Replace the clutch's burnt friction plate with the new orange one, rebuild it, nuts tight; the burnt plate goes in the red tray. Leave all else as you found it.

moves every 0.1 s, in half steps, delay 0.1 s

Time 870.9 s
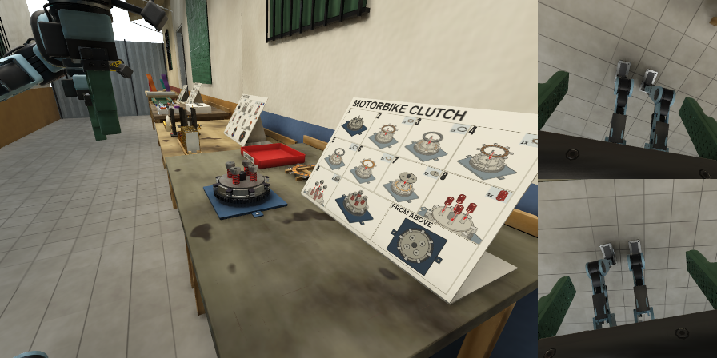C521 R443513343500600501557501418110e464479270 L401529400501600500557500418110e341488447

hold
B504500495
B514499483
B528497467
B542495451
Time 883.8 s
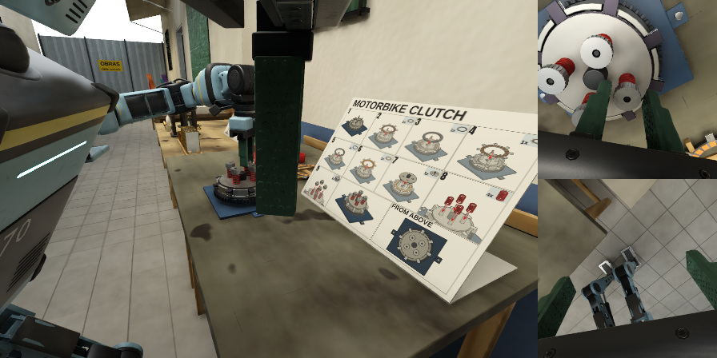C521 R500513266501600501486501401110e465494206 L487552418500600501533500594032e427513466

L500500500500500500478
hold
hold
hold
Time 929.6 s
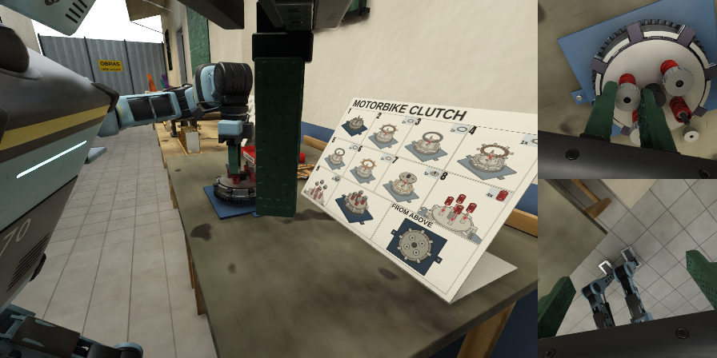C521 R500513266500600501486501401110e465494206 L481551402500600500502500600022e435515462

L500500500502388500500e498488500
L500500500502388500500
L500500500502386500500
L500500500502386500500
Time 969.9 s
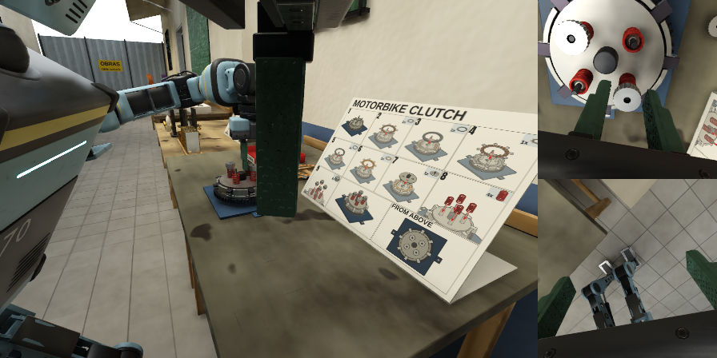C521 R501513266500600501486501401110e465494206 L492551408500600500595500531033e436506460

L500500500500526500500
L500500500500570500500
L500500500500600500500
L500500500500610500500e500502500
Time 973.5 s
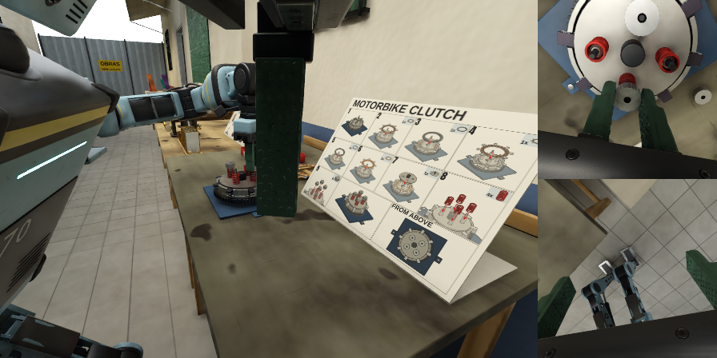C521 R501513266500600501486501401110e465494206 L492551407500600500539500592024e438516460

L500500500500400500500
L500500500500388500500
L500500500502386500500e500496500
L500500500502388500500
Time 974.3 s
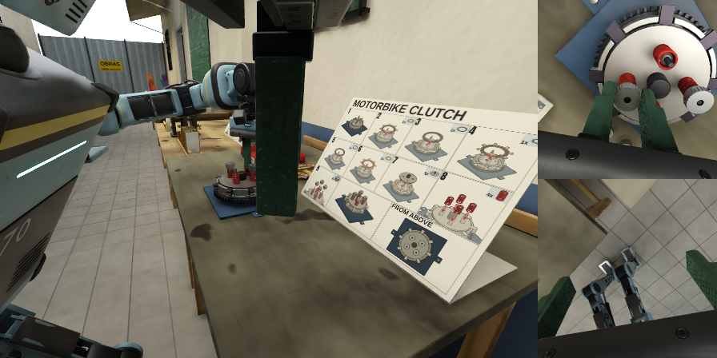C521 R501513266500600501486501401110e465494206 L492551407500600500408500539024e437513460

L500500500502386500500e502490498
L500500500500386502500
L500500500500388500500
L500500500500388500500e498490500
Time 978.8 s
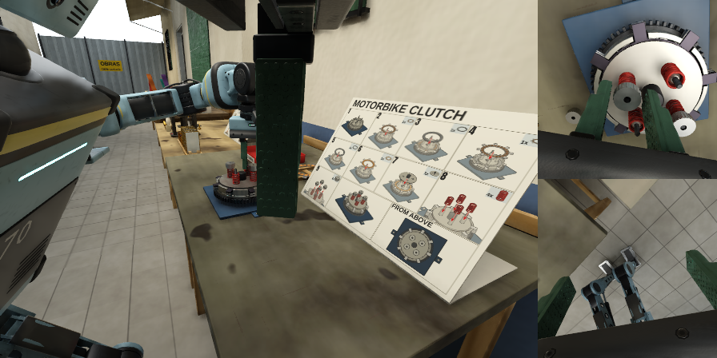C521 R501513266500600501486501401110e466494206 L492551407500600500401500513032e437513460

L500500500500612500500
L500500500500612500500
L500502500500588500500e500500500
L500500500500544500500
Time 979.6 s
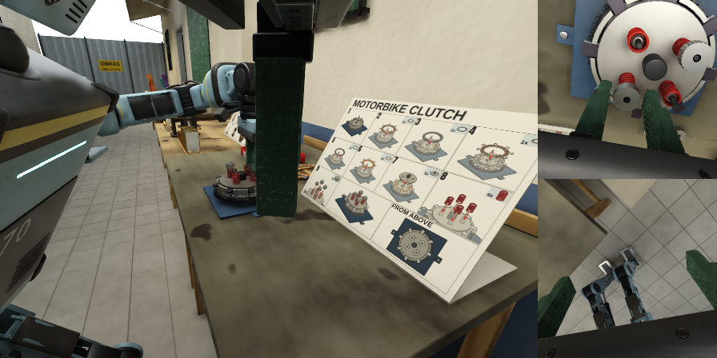C521 R501513266500600501486501401110e465494206 L492551408500600500460500591032e437514460

hold
hold
L500500500500474500500
L500500500500430500500
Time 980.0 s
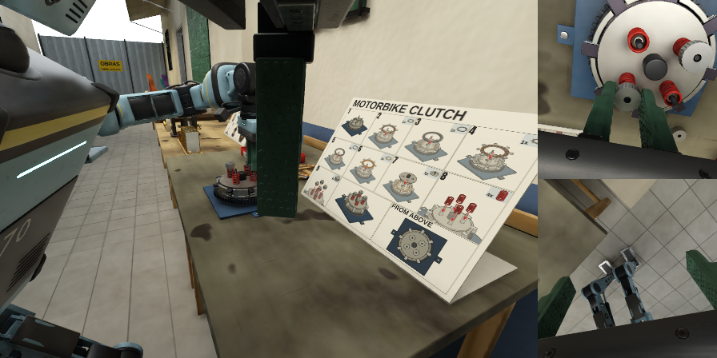C521 R501513266500600501486501401110e465494206 L492551407500600500460500592023e437514460

L500500500500398500500
L500500500500390500500e496494502
L500500500502388500500
L500500500502388500500
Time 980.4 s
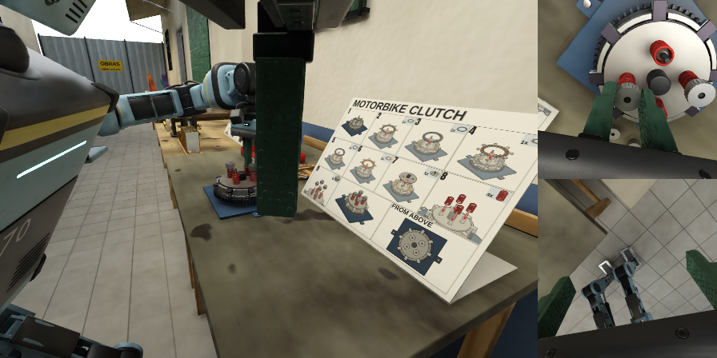C521 R501513266500600501486501401110e465494206 L492551407500600500413500548023e437514460

L500500500500388500500e496492502
L500500500500386500500
L500500500502388500500
L500498500502388500500
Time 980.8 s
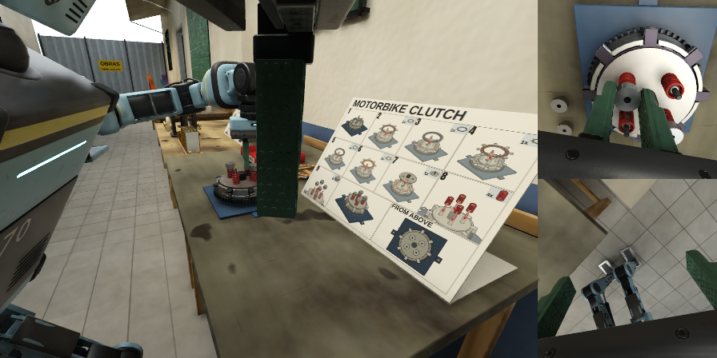C521 R501513266500600501486501401110e465494206 L492551407500600500406500467023e437512460

L500498500500388500500e496490502
L500498500500386500500
L500498500500388500500
L500498500502388500500e498492502
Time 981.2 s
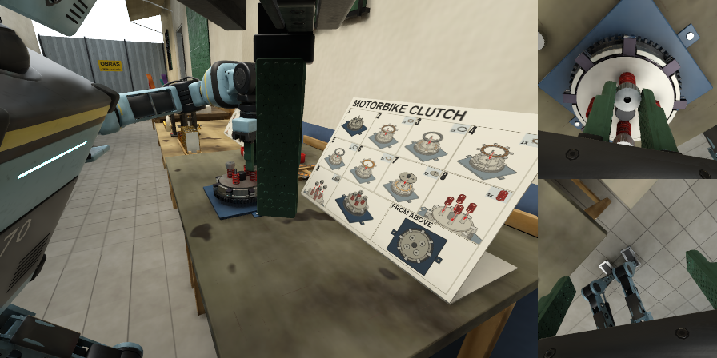C521 R501513266500600501486501401110e465494206 L492551407500600500461500408023e437511460

L500498500502386500500
L500498500500386500500
L500498500500388500500e496490500
L500498500502388500500
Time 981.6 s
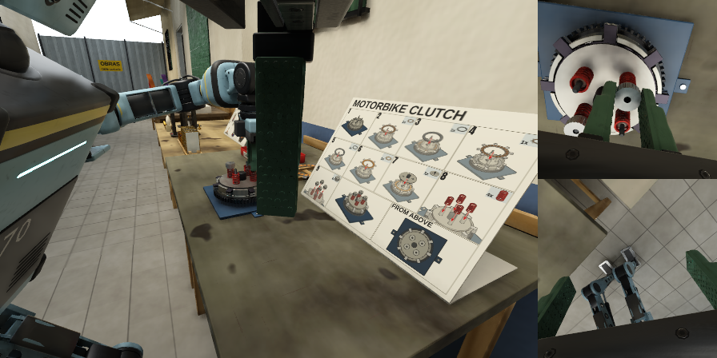C521 R501513266500600501486501401110e465494206 L492551407500600500542500409023e436510460

L500498500502386500500
L500500500500388500500e496490500
L500500500500388500500
L500498500502386500500
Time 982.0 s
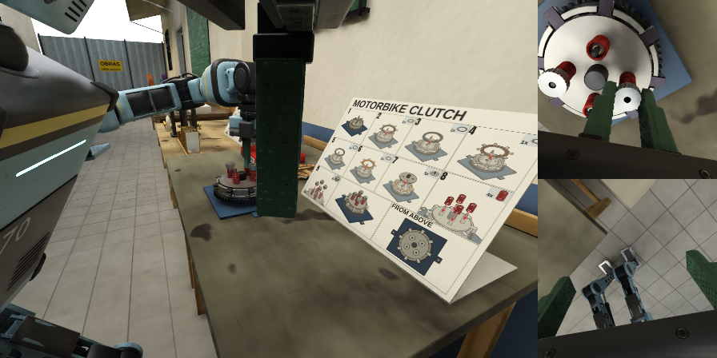C521 R501513266500600501486501401110e465494206 L492551407500600500595500470023e436508460

L500496500500412500500
L500492500500458500500
L500492500
hold
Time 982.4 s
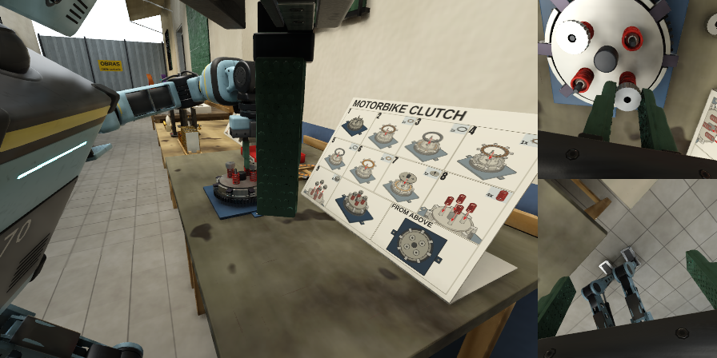C521 R501513266500600501486501401110e465494206 L492550407500600500595500530023e436507460

L500498500
hold
hold
L500492500
L500482502500502500500
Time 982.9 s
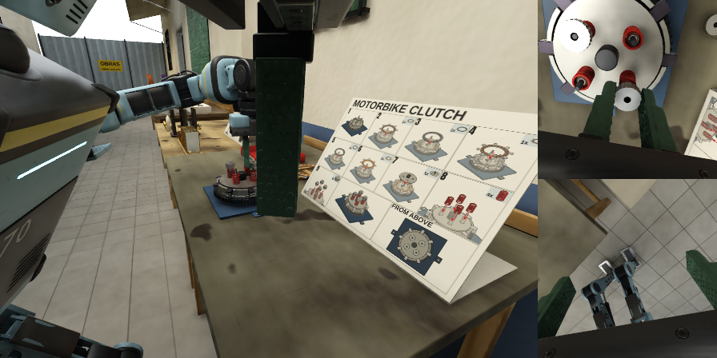C521 R501513266500600501486501401110e465494206 L492549407500600500595500530023e436506460

L497472510500514500500
L494468523500528500500e485486508
L491476547500534500500e468490519
L485490570500536500500
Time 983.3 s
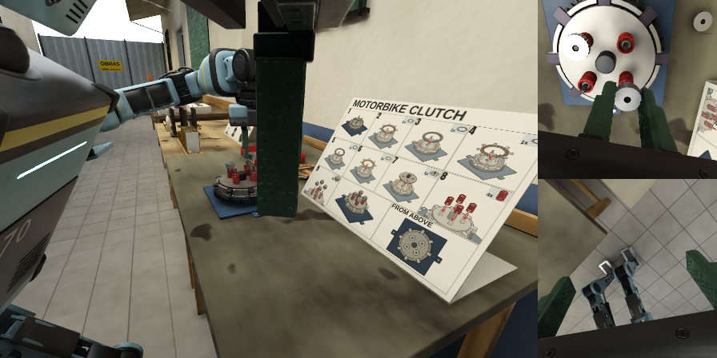C521 R501513266500600501486501401110e465494206 L491543411500600500599500517023e434504461

L482498584500536500500
L481500588500536500500
L481500590500536500500
L481504588500536500500
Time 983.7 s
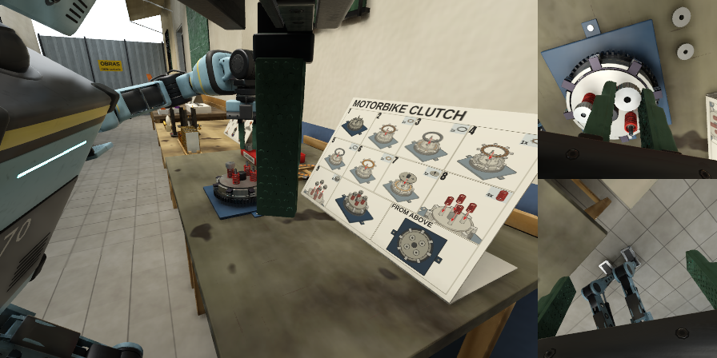C521 R501513266500600501486501401110e465494206 L487543429500600500599500490023e424506467

L482514584500534500500
L483530576500534500500
L489556553500536500500
L493578529502536500500e475522511
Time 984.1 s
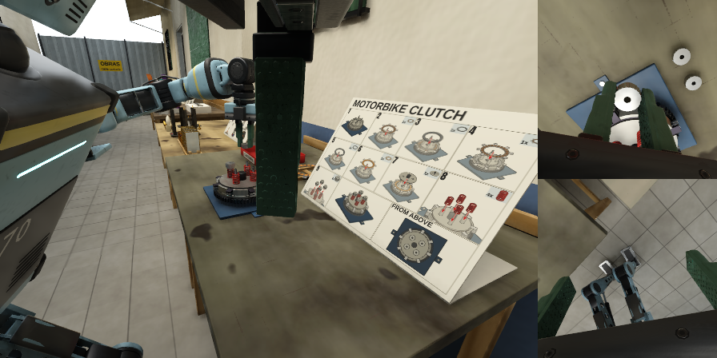C521 R501513266500600501486501401110e465494206 L483548446500600499594500465023e413511472

L497586510502536500500e484520506
L498582502500536500500e492522503
L500570498500534500500e494520503
L500556498500528500500
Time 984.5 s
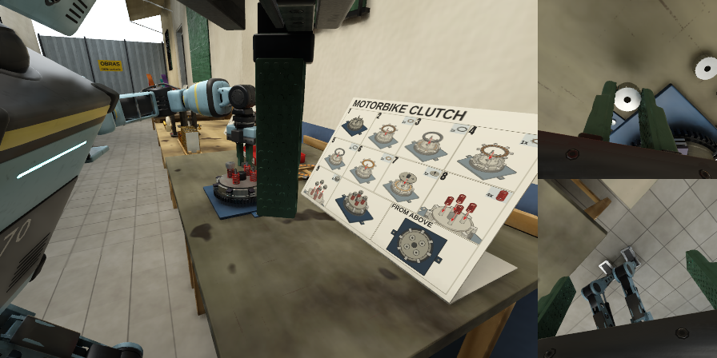C521 R501513266500600501486501401110e465494206 L482565449500600500581500441023e409516473

L500538500500516500500
L500522500
L500510500500502500500
L500502500
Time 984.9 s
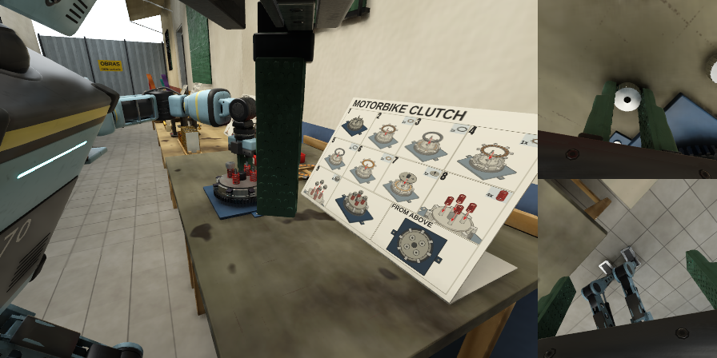C521 R501513266500600501486501401110e465494206 L482573448500600500574500433023e409518473

hold
hold
L500502500500500500511
hold
hold
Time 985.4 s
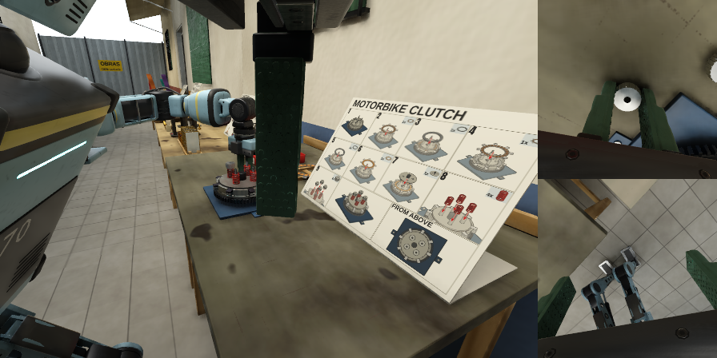C521 R501513266500600501486501401110e465494206 L482573448500600500574500432032e409518473

hold
L500488500
L500470500500504500500
L500448500500510500500
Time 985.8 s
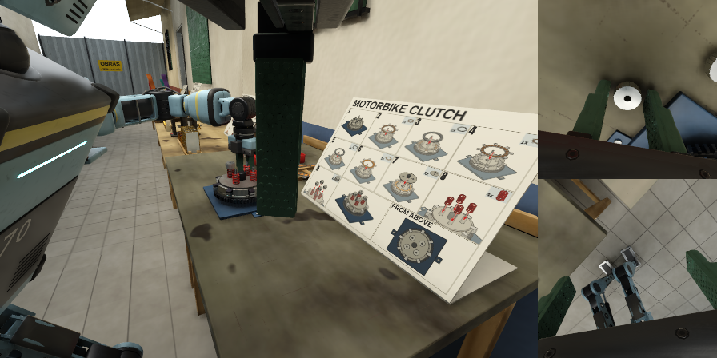C521 R501513266500600501486501401110e465494206 L482571448500600500573500432034e409518473

L500428500500520500500
L499414494500526500500
Re500500500 L498410482500528500500e512468495
L494424460500528500500
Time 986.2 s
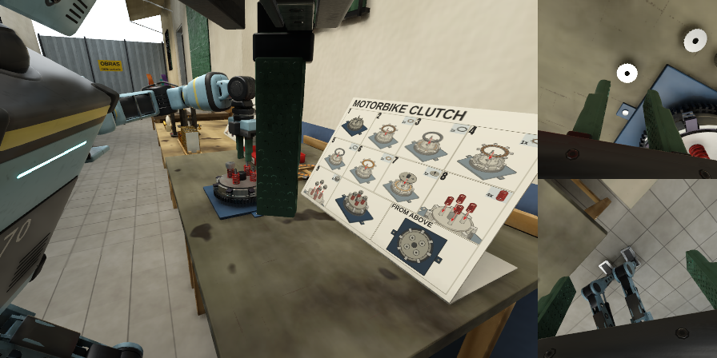C521 R501513266500600501486501401110e465494206 L482555448500600500562500422034e410515473

L487450433500528502500
L481474413500528502500
L480490405498528500500
L481498407498528500500
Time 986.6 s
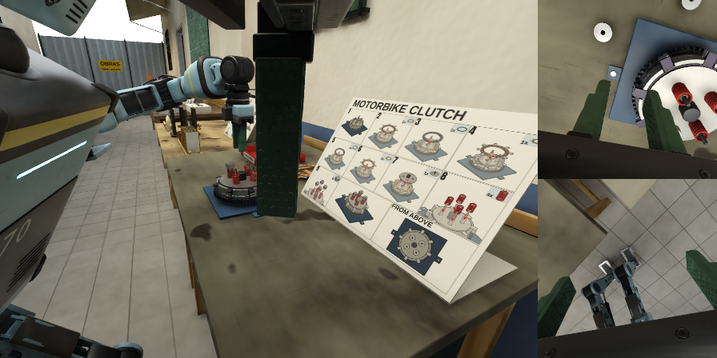C521 R501513266500600501486501401110e465494206 L479545432500600501544501410034e414510471

L483502415500528500500e533490487
L487502431500528500500e529488487
L491500451498528502500
L495500472498546502500
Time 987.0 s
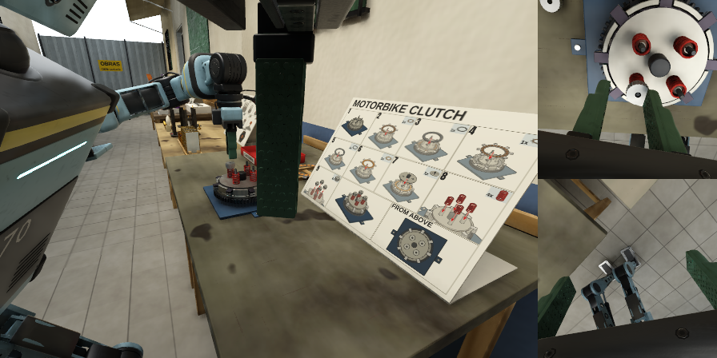C521 R501513266500600501486501401110e465494206 L476546416500600501524501403034e421508469

L497500488498580500500
L498500498498604500500e502506500
L500500500500610500500
L502500500500612500500
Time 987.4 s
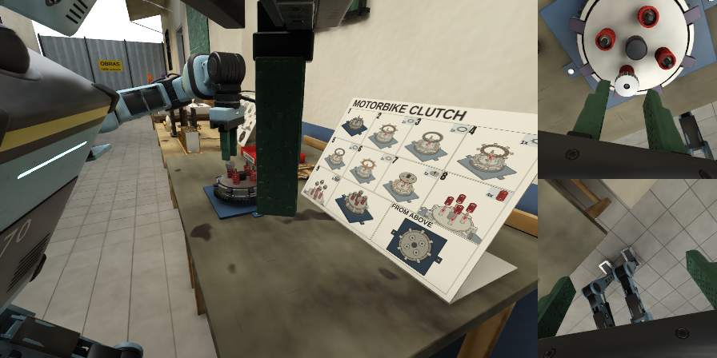C521 R501513266501600501486501401110e465494206 L476546413500600500464500407034e423509468

L500502500498612500500e500504500
L500500502498612500500
L500498500500612500500
L500500500500614500500
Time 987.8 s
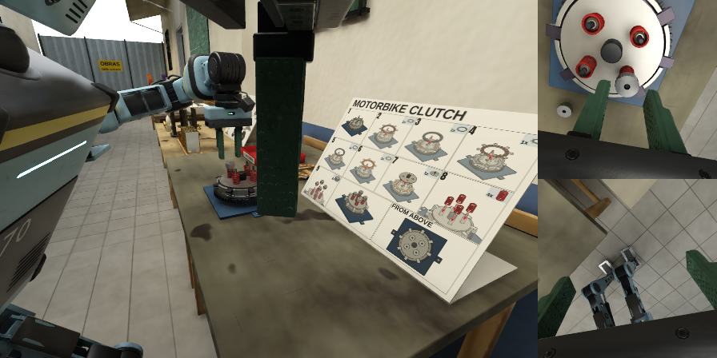C521 R501513266500600501486501401110e465494206 L476545413500600500407500464034e424510468

L500502500500612500500e502506502
L500500500498612500500
L500500500498612500500
L500500500498614500500
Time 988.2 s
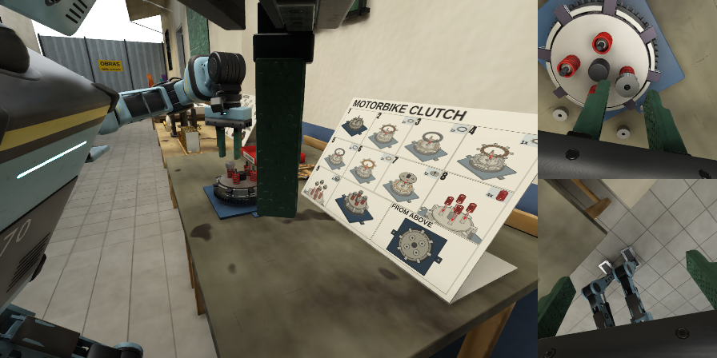C521 R501513266500600501486501401110e465494206 L476545413500600500411500546034e424512467

L500500500500612500500e502504500
L500500500500612498500
L500500500498612498500
L500500500498612500500e504506498
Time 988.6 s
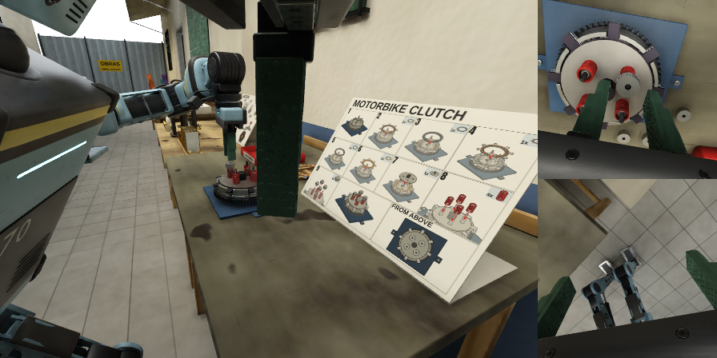C521 R501513266500600501486501401110e465494206 L476546413500600500474500597034e425514467

L500500500500612500500
L500500500500588500500
L500500500500544500500
hold
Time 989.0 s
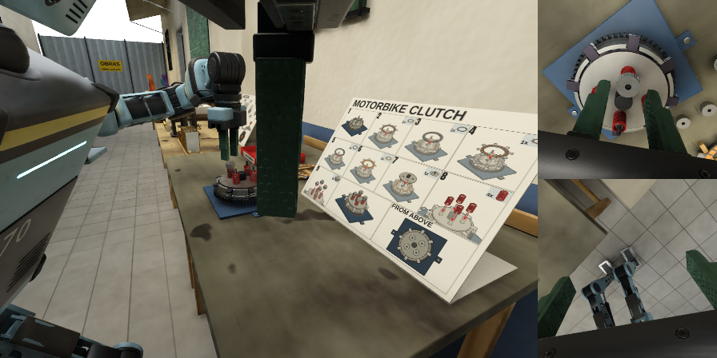C521 R501513266500600501486501401110e465494206 L476546413500600500543500591034e426516467

hold
L500516500
L500532502
L498532502
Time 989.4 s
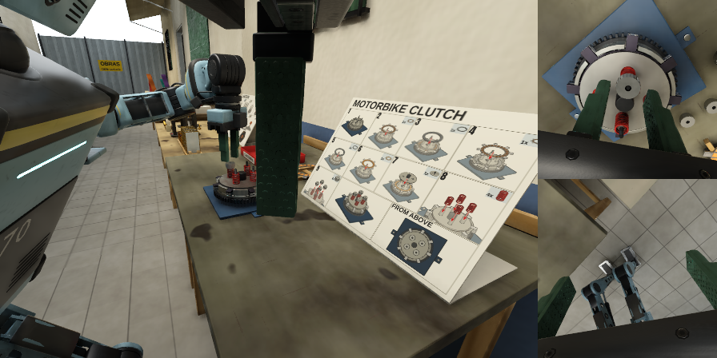C521 R501513266500600501486501401110e465494206 L476548413500600500544500590034e425516467

L500522500
L500512498e496500502
L500506500e498494500
hold
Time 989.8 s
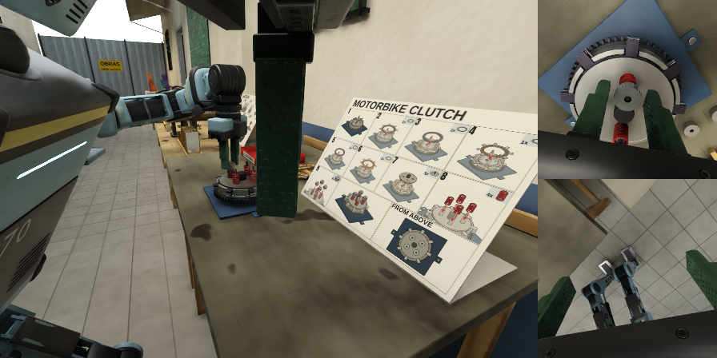C521 R501513266500600501486501401110e465494206 L476552413500600500544500590034e424518468

hold
L500500500500500500476
hold
hold
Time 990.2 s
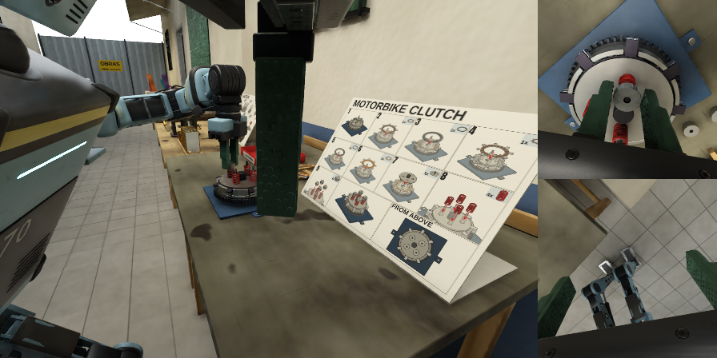C521 R501513266500600501486501401110e465494206 L476552413500600500544500590025e424518468

hold
L500500500500492500500
L500500500500454500500
L500500500500412500500
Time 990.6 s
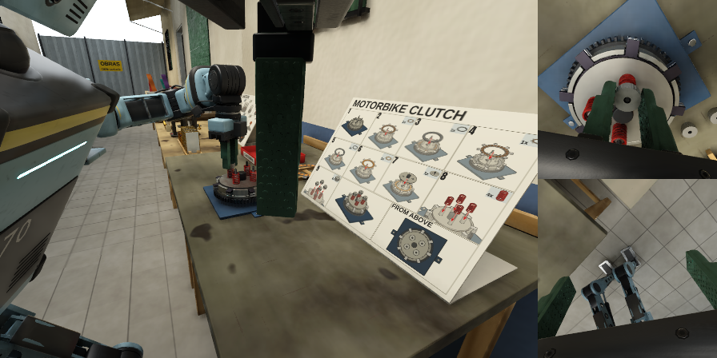C521 R501513266500600501486501401110e465494206 L476552413500600500538500593024e424518468

L500500500502392500500
L500500500502388500500e496490502
L500500500502386500500
L500500500502386500500
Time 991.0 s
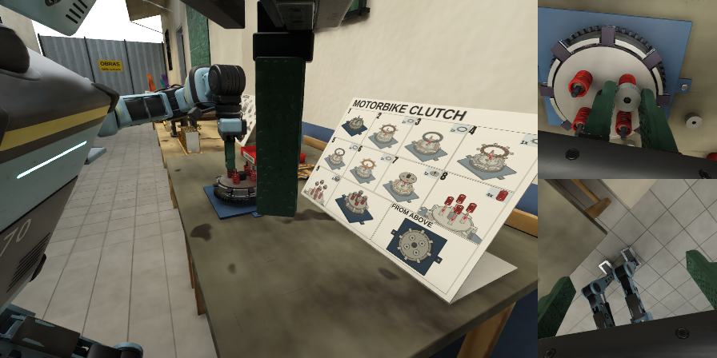C521 R501513266500600501486501401110e465494206 L476552413500600500461500592024e424517468

L500500500502388500500
L500500500502388502500e498492502
L500500500502388502500
L500500500500386502500
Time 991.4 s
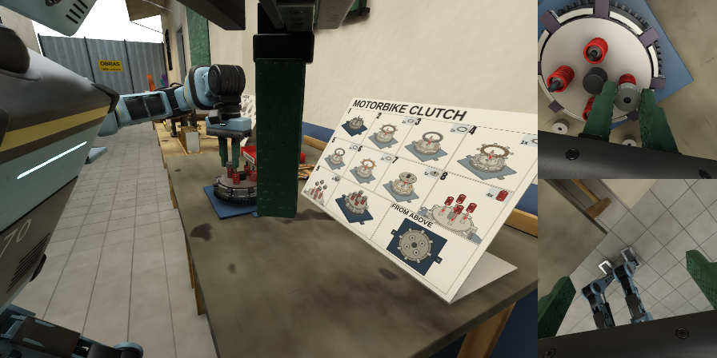C521 R501513266500600501486501401110e465494206 L476552413500600500405500532024e424516468

L500500500500388500500
L500500500500388500500e498492500
L500500500502386502500
L500500500502386502500
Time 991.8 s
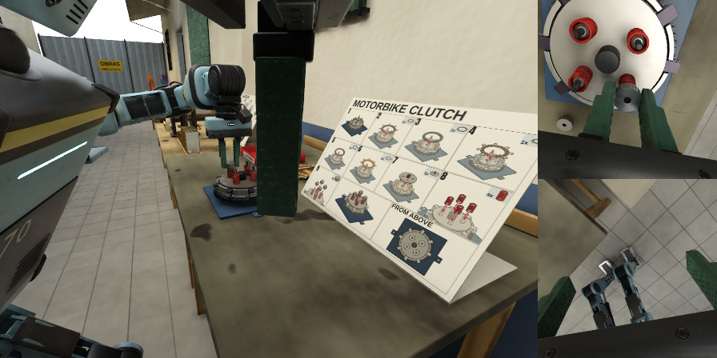C521 R501513266500600501486501401110e465494206 L476552413500600500412500452024e423515468

L500500500500388500500e498494500
L500500500500388500500
L498500500500388500500e494490503
L498500500502386500500
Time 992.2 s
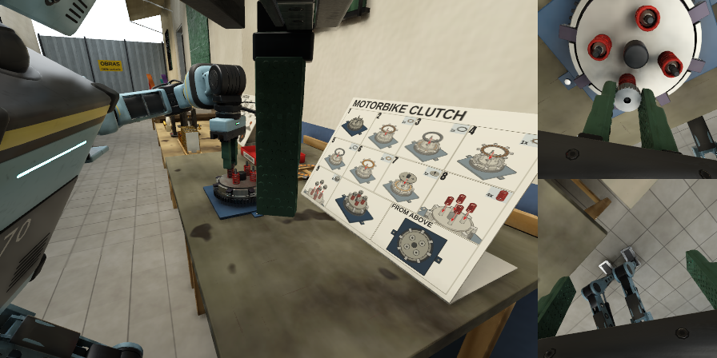C521 R501513266500600501486501401110e465494206 L476552413500600500477500403024e423514468

L498500500502386500500
L500500500502386500500
L500500500500388500500e500490500
L500500500500388500500
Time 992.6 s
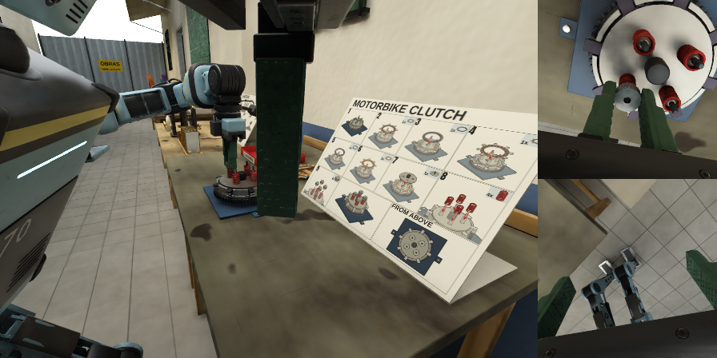C521 R501513266500600501486501401110e465494206 L476552413500600500558500418024e423512468

L498500500500388502500
L500500500500388502500e498492498
L500500500502386502500
L500500500502396502500
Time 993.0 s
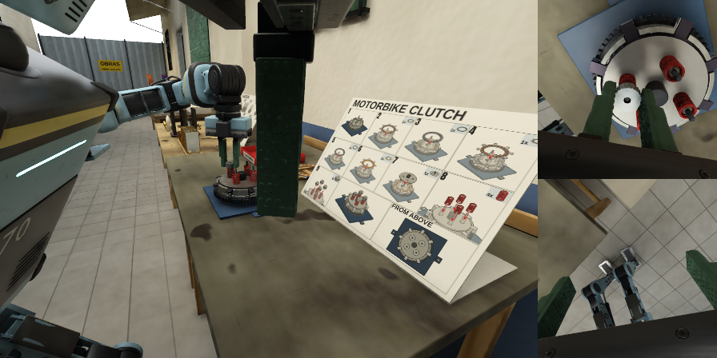C521 R501513266500600501486501401110e465493206 L476552413500600500599500488024e422511468

L500500500500434500500
L500500500500476500500
hold
L500500500500500500500
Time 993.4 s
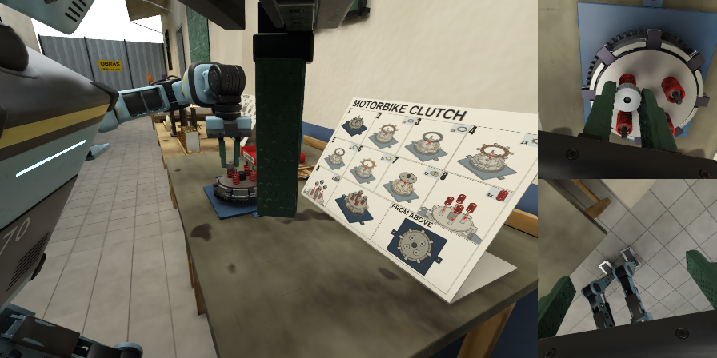C521 R501513266500600501486501401110e465493206 L476552413500600500596500528024e422510468

hold
L500500500500500500510
L500500500500500500508
hold
hold
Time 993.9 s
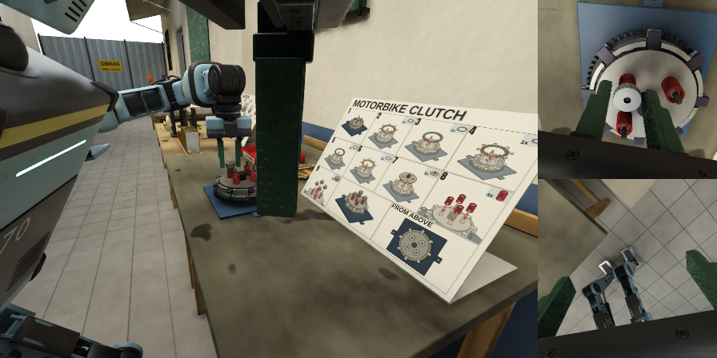C521 R501513266500600501486501401110e465493206 L476552413500600500596500528032e422510468

L500500500500508500500
L500500500500546500500
L500500500500588500500e502502498
L500500500500610500500
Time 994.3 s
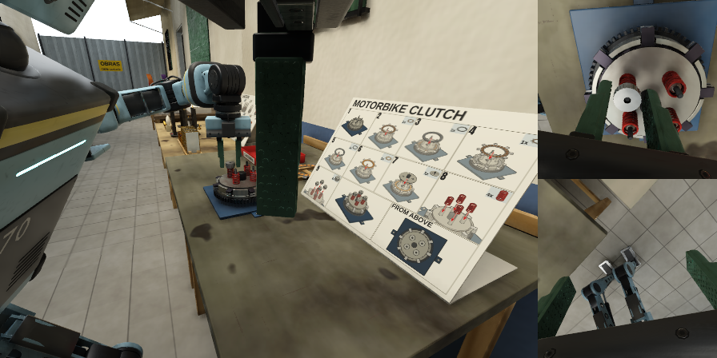C521 R501513266500600501486501401110e465493206 L476552414500600500600500505032e422511468

L500500500498612500500
L500500500498612500500e500502498
L500500500500612500500
L500500500500614500500
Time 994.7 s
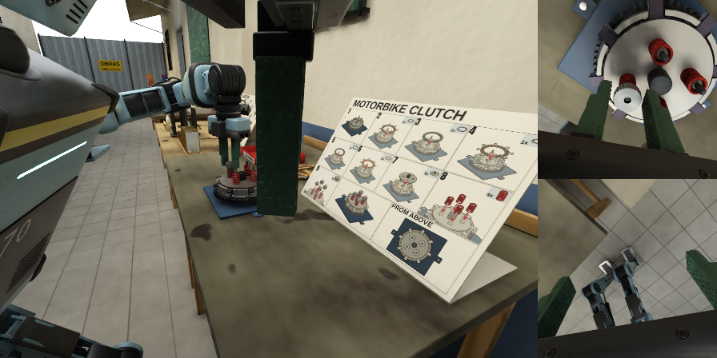C521 R501513266501600501486501401110e465494206 L476552414500600500571500430032e422511468

L500502500500614500500
L500500500500614500500e502502500
L500500500500612500500
L500498500500612500500
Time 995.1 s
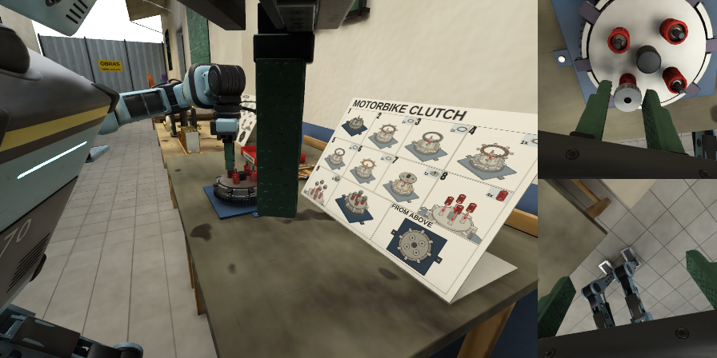C521 R501513266500600501486501401110e465494206 L476552413500600500495500400032e423513468

L500500500498612500500
L500500500498612500500e500502500
L500502500500614500500
L500500500500614500500
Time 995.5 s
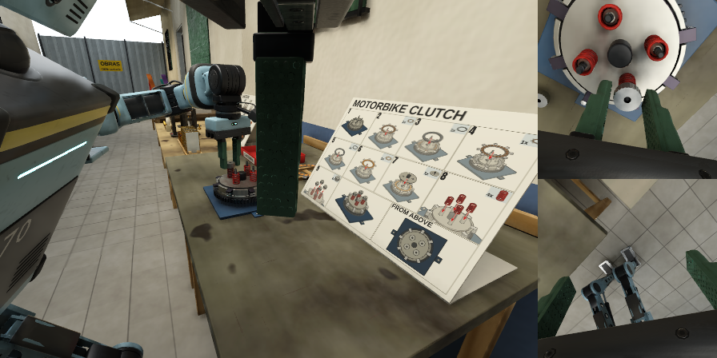C521 R501513266500600501486501401110e465494206 L476552413500600500422500437032e423514468

L500500500500612500500
L500500500500612500500e504502498
L500500500500612500500
L500500500500614500500
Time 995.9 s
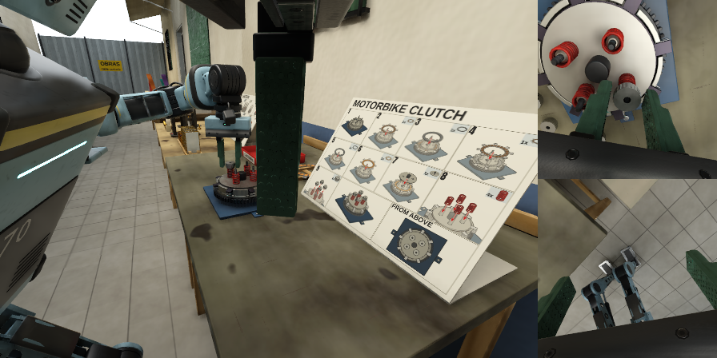C521 R501513266500600501486501401110e465494206 L476552413500600500401500515032e424515468

L500500500498614500500e500502500
L500500500498612500500
L500500500500612500500
L500500500500612500500
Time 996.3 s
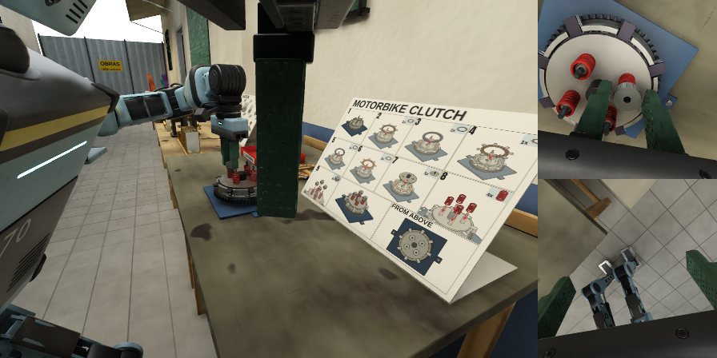C521 R501513266500600501486501401110e465494206 L476552414500600500446500584032e424516468

L500500500498612500500e500504500
L500500500498612500500
L500500500500604500500
L500500500500566500500
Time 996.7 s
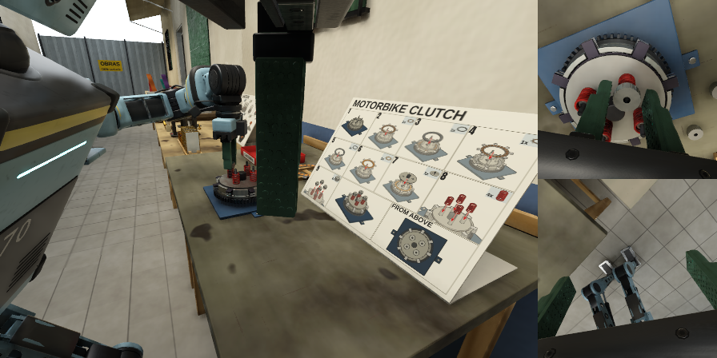C521 R501513266500600501486501401110e465494206 L476552413500600500525500597032e424518468

L500500500500524500500
hold
L500500500500500500478
hold
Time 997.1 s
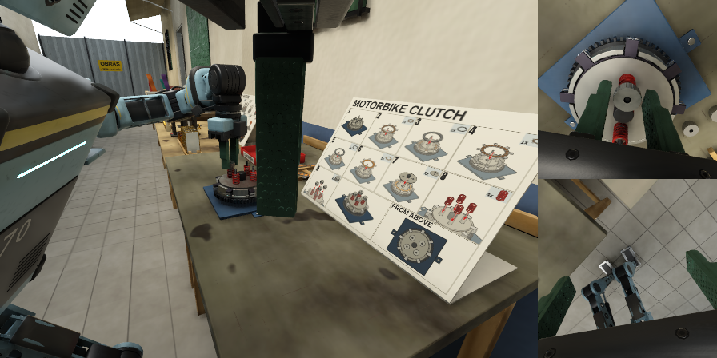C521 R501513266500600501486501401110e465494206 L476552413500600500544500590031e425518468

hold
hold
L500500500500492500500
L500500500500454500500e496494502
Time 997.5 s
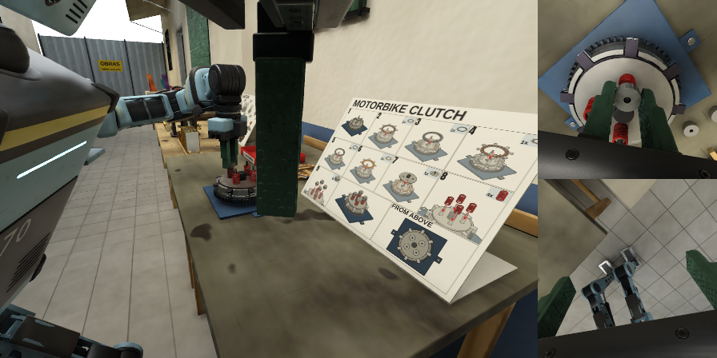C521 R501513266500600501486501401110e465494206 L476552413500600500543500590024e425518468

L500500500500412500500
L500500500500392500500
L500500500502388500500e496490502
L500500500502386500500
